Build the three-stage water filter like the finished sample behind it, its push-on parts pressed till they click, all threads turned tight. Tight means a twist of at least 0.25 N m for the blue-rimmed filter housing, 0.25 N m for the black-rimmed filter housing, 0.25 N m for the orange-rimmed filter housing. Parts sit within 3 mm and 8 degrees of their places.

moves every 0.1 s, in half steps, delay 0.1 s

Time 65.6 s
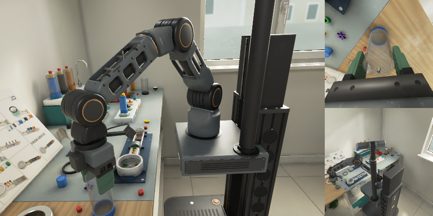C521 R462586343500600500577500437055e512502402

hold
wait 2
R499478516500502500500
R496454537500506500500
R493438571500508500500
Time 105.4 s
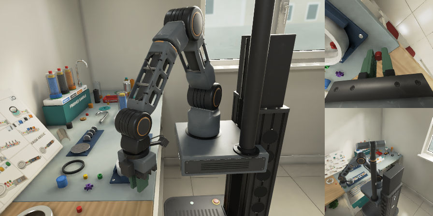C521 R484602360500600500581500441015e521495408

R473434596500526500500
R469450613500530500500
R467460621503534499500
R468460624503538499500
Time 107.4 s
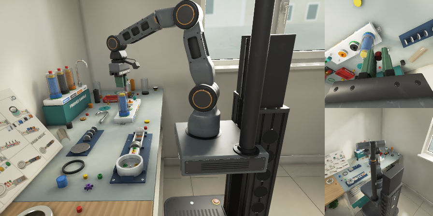C521 R452558480500600500462500408015e529485448

R480528570502516501500
R486528545502510501500
R492518524
hold
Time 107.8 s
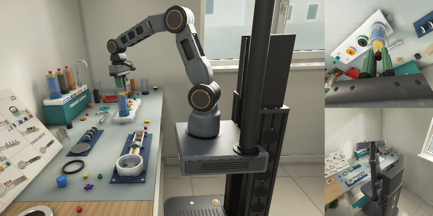C521 R449563493500600500453500412015e521488454

hold
hold
R500504500
R500508500
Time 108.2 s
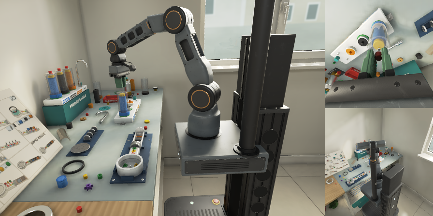C521 R449563493500600500453500412015e520489455

R500514500
R500516500
R500518500
R499518502
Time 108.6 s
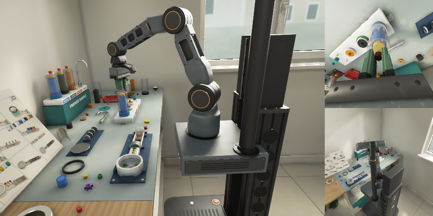C521 R449566493500600500453500412015e520489455

R499520502
R500520500
R500520500
R500524500
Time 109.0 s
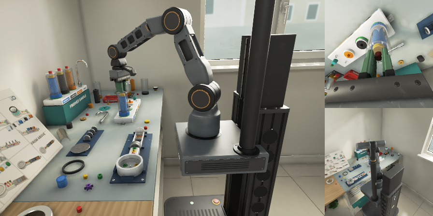C521 R449568493499600500453500412015e519489456

R500526500
hold
hold
R500510500
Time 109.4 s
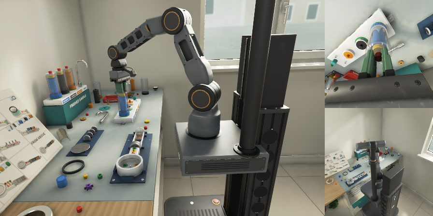C521 R448569493499600500453500412015e518489456

R500500500499500497514
hold
R502498501500500500500
hold
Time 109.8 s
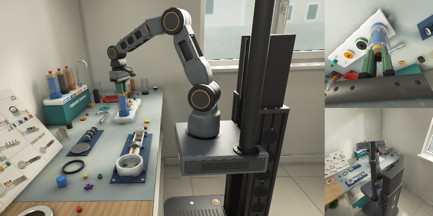C521 R448569493500600500453500412015e518490456

hold
hold
R500496500500500500540
R505478496500500500540
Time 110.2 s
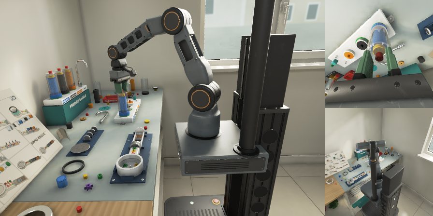C521 R449569493500600500453500412033e519489456

R513458491500496500539
R534446479500486500500
R553448467500476500500
R563460459500470500500
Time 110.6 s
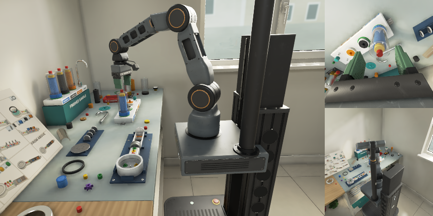C521 R453561490500600500458500409069e523487453

R563476459500468500500
R561500463501468498500
R558518463501470498500
R547526470498480499500
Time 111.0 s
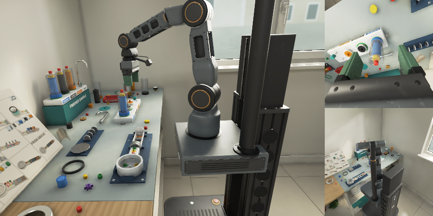C521 R466557482500600501480501402077e537484445

R533522481498488499500
R517514492
hold
hold
